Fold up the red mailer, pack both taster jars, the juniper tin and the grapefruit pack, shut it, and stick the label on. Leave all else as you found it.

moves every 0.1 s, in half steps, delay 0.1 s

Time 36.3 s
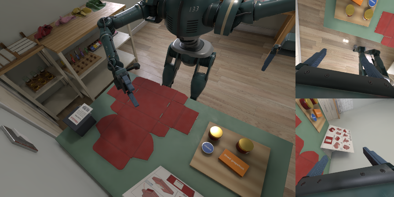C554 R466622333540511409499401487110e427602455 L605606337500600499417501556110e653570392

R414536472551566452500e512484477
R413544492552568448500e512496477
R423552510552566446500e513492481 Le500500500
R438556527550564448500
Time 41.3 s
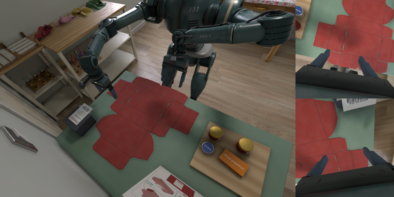C554 R423655373506600496417507556110e430602450 L510642371476591465417500556089e587573355

L509496483496496498500
L518490471494494498500
L527484458492492499500e529482508
L536480447488488497500e537476509
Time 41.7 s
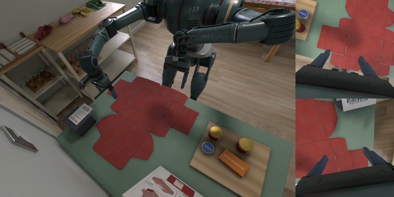C554 R423655373506600496417507556110e430602450 L513640366478590462415502553089e589572355

L545476436486486497500e543476513
L555470430486484497500e553476516
L567464425484480495500e560474520
L578460422484478495500e568480523
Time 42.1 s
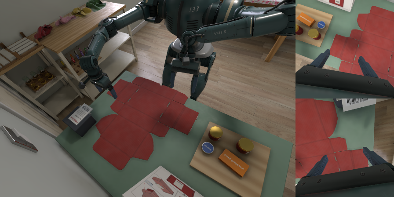C554 R423655373506600496417507556110e430602450 L521636354483586453411508545089e599567357

L587460423486476497500e576484528
L597460427486474499500e583490534
L603460434488472499500e585498536
L608464444492472501500e585506540
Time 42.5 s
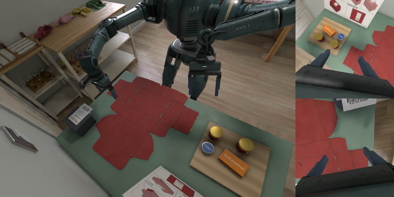C554 R423655373506600496417507556110e430602450 L543626336496580440404514525089e615564363

L609474454494472502500e585516542
L608484464496474504500e583530542
L600494475500476506500e579542540
L589504485505480508500e571554537
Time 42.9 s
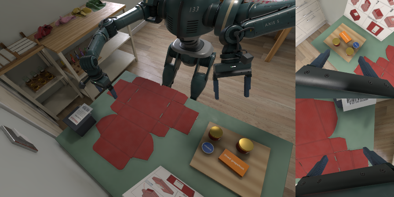C554 R423655373506600496417507556110e430602450 L566621327505578438401512506089e634568372

L576516494507484510500e561564534
L558528502509488511500e548574527
L539536507511492511500e535580517
L519542511513498511500e525586510
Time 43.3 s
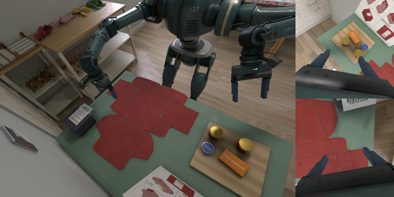C554 R423655373506600496417507556110e430602450 L580625326505582444400503496089e648582379

L499544514513506511500
L481544515511512509500e500582496
L467542516510518505500e489576489
L453538517508524503500e477572482
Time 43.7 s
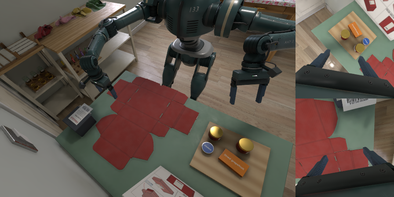C554 R423655373506600496417507556110e430602450 L579635329496587451400496502089e651601380

L445534518506526502500e470568478
L439526521504528502500e460562475
L433518521504530500500e458552471
L431514521502530500500e452540469
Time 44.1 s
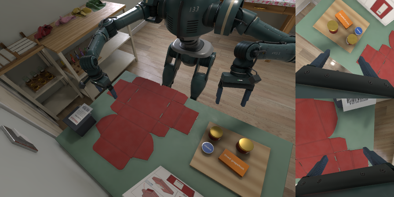C554 R423655373506600496417507556110e430602450 L567641333486589457402494521089e645615376

L433508521498530498500e454532471
L437502521498528498500e456526473
L443498520496526498500e458518475
L449496518496524498500e462514479
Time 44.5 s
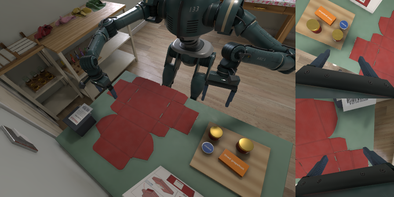C554 R423655373506600496417507556110e430601450 L553643337478589460409496541089e635623369

L457496517496520498500e467510482
L467496512496516498500e473506486
L475496510498512498500e479504488
L482498507498508498500e485502491
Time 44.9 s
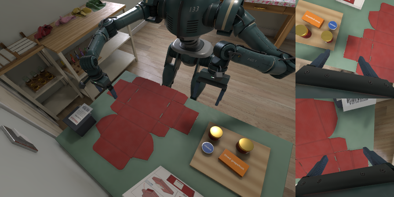C554 R423655373506600496417507556110e430602450 L545642341474588461416499554089e627625365

hold
L498500502
hold
hold
L471506520
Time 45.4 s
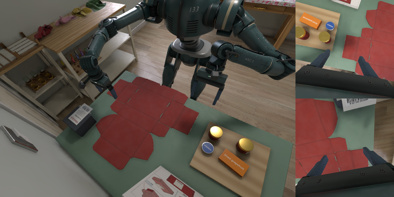C554 R423655373506600496417507556110e430602450 L543642341474588461417500556089e625625364

L439514543
L412518561e409510467
L403520569e405482461
L401520573e397466461
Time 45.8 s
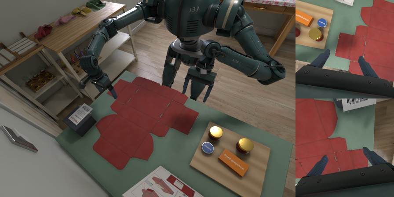C554 R423655373506600496417507556110e430602450 L534644347474588461417500556089e613629360

L399522572e388474472
L399528570e383484487
L401534567502502502500e386484498
L416544554e410496507
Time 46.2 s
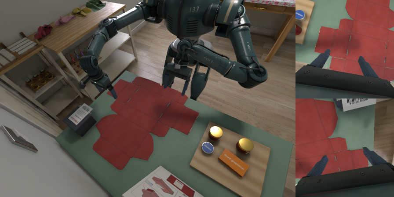C554 R423655373506600496417507556110e430602450 L510649364474588461417501556089e589623354

L437548537e435512515
L465532519
L488512507
hold
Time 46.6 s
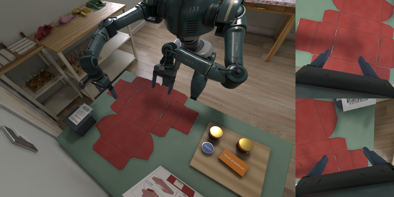C554 R423655373506600496417507556110e430602450 L497657373474588461417500556089e574624356

L500500500500500500500
hold
R500502500500500500490 L498504498498500502508
R504512498 L492524495485500511500
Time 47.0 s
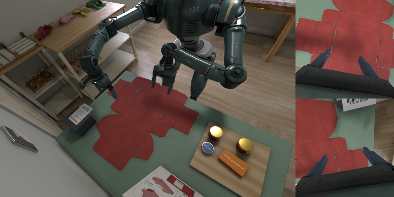C554 R423655373506600496417507556110e430602450 L496658373473588461417500556089e574624356

R506526496502500500479 L485548493471500520508
R508538493 L484558495466500523500
R510544493500500500481 L486558495468500522500
R510548493 L490552499479500516500
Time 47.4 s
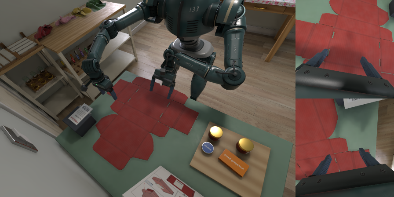C554 R424659373506600497417506556087e431604449 L494666372464577447417500556103e575630358

R510550493500500500482 L496544500490500507500e503518508
R510552493 L500530500
R508554495 L500522500
R504550496 L500524500
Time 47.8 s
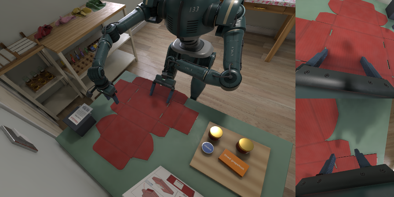C554 R426669371506600497417506556060e432609447 L492675372459568439417500556103e575634360

R502538496 L502532500
R500522498
L506534502
hold
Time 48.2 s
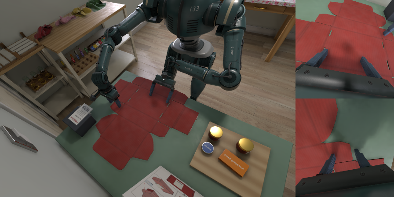C554 R427677371505600496417506556060e434613446 L492675372458566438417500556103e575635361

hold
R506506494
R509502489500502498500
R515502487
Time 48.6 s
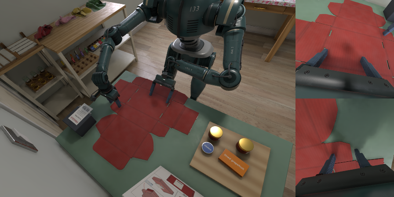C554 R427677371504600497417505556061e434613446 L492675372457565437417500556103e575635361

R515502487
R509502491
R506500494
R506492494
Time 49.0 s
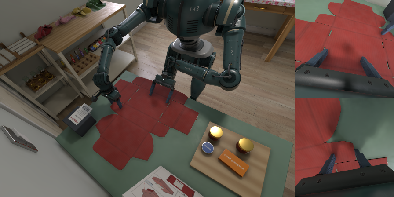C554 R429677370504600497418505557061e435613445 L492675372457565437417500556103e575635361

R506482494
R507470491
R511464489
R519460485
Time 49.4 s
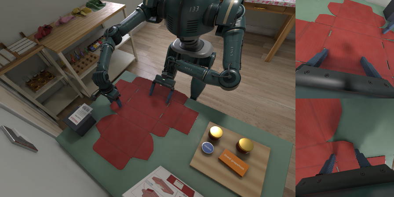C554 R429673369504600497418505557061e435611445 L492675372457565437417500556103e575635361

R526456478
R536458473e511474483
R540466469500498498497
R542478469
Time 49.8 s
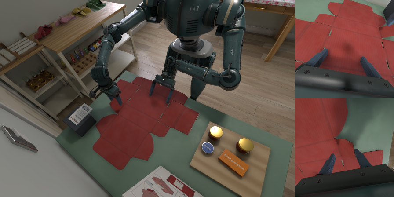C554 R432665367504600497418505557061e436607442 L492675372457565437417500556103e575635361

R540490469498500498493
R534500473
R525510480500498496487
R507524491
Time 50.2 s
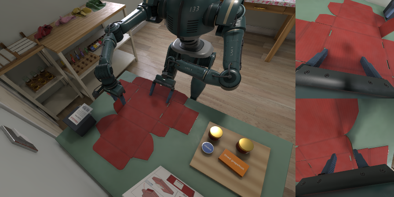C554 R440659362504600497418505557053e440604437 L492675372457565437417500556103e575635361

R490538501500500496482
R470550498498500494500
R455564491495500490483
R459564491486500479500
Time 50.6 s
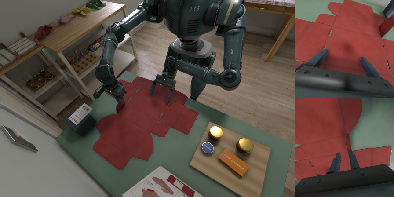C554 R441661361506600496418507556026e441606437 L492675372457565437417500556103e575635361

R474536498480500473500
R484522501485500481500
hold
hold
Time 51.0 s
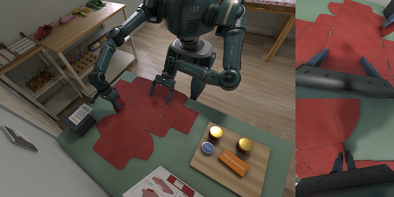C554 R434671360520597486420525555013e438613441 L492675372457565437417500556103e575635361

hold
hold
hold
R498504496
hold
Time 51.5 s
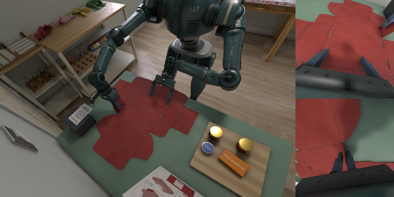C554 R434671360521597485420525554013e438613441 L492675372457565437417500556103e575635361

hold
hold
R496504500500500498496
R492506503496500496500
R492500507481496493497
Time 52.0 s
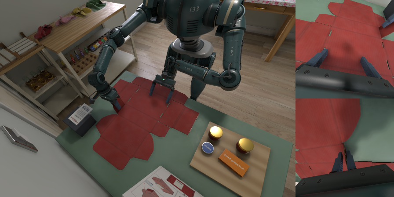C554 R434671360521597485420525554013e438613441 L492675372457565437417500556103e575635361

R499494508465490493497
R501488512453486491500e443522596
R501484516447480492497
R503482520449470494500
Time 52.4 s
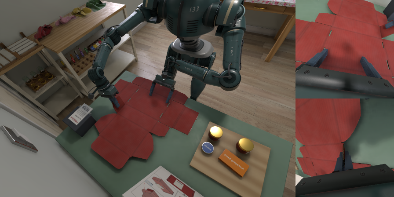C554 R433670362527590465419540542004e429617455 L492675372457565437417500556103e575635361

R507482520452460496500
R509484519452454500504
R511488519454450501504
R513490517458446505504
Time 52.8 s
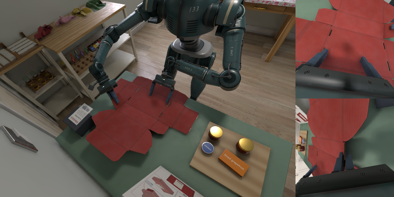C554 R433667366538572442414551507008e424624472 L492674372457565437417500556103e575635361

R513494513461446509504
R513494511459446511504
R513494511459446511504
R513496511461446517500
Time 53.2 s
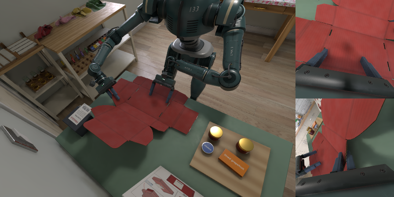C554 R434666370555557438416541464012e426631475 L492674372457565437417500556103e575635361

R515496509461448521504
R515496509462448525500
R515498509462450527500
R517498509462454531500e503494484
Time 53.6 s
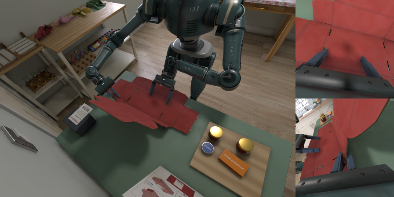C554 R435665372567549444431515430012e429634471 L492674372457565437417500556103e575635361

R519498509460458533504e498494496
R519498509461460537500
R521500511461464539504
R521500509463468541504
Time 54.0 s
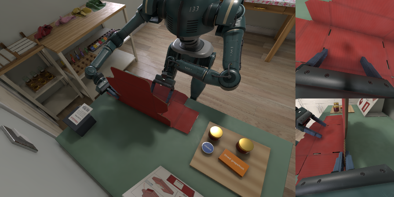C554 R436666375569552450454478414007e429633471 L492674372457565437417500556103e575635361

R519502509463470543504
R519504507463472545504 L506534500
R519504507465476545500
R518504505469480538500
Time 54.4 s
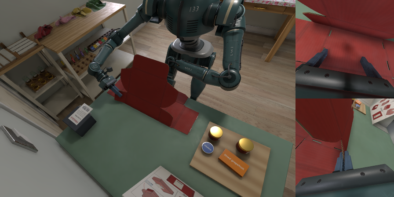C554 R439666378563559450481449416003e428634477 L492675372457565437417500556103e575635361

R516504503474482532500
R514502499483488519500
hold
R510500495
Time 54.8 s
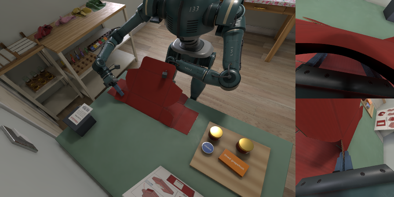C554 R440667380553565445508432427003e427635483 L492675372457565437417500556103e575635361

hold
hold
hold
hold
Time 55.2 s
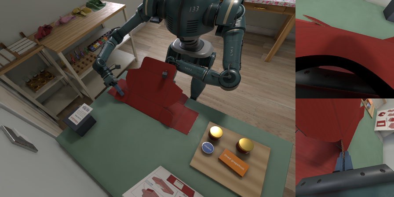C554 R441668380552565445509431428003e427635483 L492675372457565437417500556103e575635361

R508500495500500494500
R505498492511510479500e499496490
R501494488521520460500
R499492484529526452500
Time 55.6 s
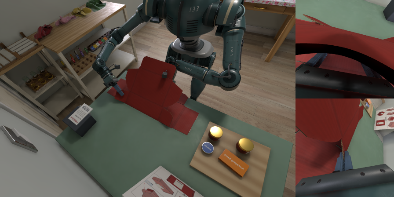C554 R440667380554564445503433426003e427634483 L492675372457565437417500556103e575635361

R499492482531530452500
R499490480531532454500
R499490482531534456500
R499492482531538462500
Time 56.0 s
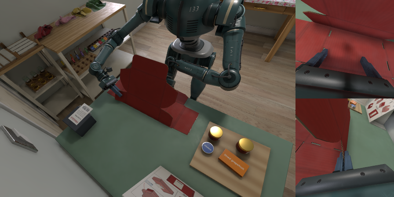C554 R438667378563555446467456417003e428635478 L491675372457565437417500556103e575635361

R499494484534542467500
R499494486538544473500
R501494488541544479510e485476511
R503494490541544487507
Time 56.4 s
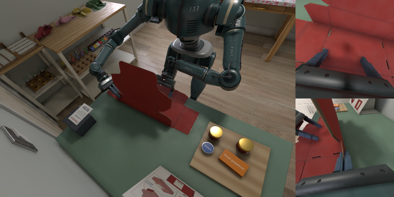C554 R437666376560554440436488424003e427635479 L492674372457565438417499556103e575635361

R502500498546544495508
R504502500548542498500
R504502500546542499511
R504500498544544495500
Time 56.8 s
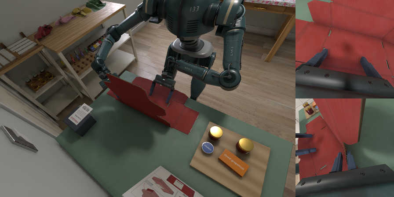C554 R438665375545569443415513449016e424627480 L492675372457565437417500556103e575635361

R504500498543546489503
R506498496541546483500
R505498492537546479503
R505496490534548477500
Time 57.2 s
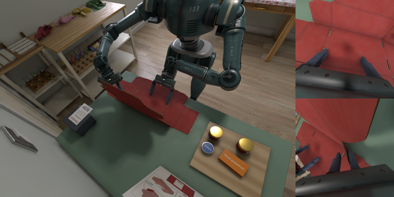C554 R440664375533582454406530485024e423622475 L492675372457565437417500556103e575635361

R507498491535548479500e504482470
R507498491535548479500
R505496492535548479505
R507496491534548477500
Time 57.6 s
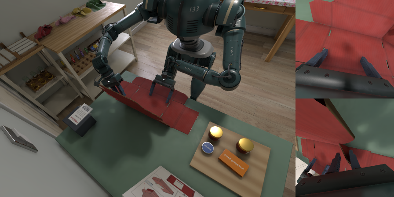C554 R441663374532588464414542527028e424619468 L492675372457565437417500556103e575635361

R509498491533546482500
R522498492528526496500
R536500493525504512500
R553506482520486527500
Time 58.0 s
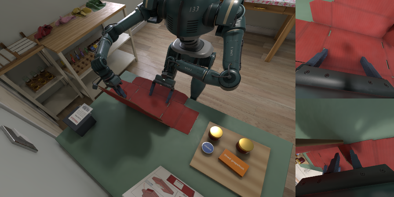C554 R444662372532591475431541560033e426617460 L492675372457565437417500556103e575635361

R556508472514478531500
R525484490510484525500
R485454515509492517500e496460496
R457434517509498511500e490452505
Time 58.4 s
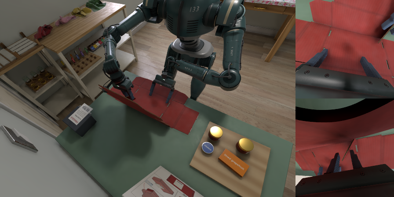C554 R453661369516598489419519556033e432612449 L492675371457565437417500556103e575635361

R456436503509500509500e500456494
R472462496
R490488497502500502500
hold
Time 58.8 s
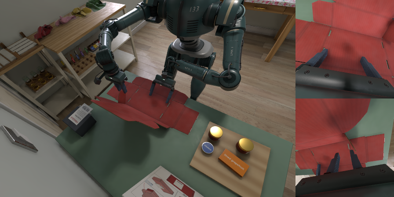C554 R445649372509599494418510556032e431604448 L492675372457565437417500556103e575635361

hold
hold
R498504496
L506516500510500493500
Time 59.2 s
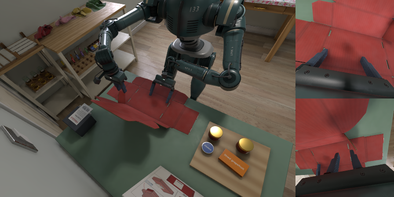C554 R445648372508599494418510556032e431604448 L492675372457565437417500556103e575635361

L504486498513500491500
L499470488521500486500e499470486
L491470481533500480500e493462484
R503504520500500502509 L486488479542500471500e487468489
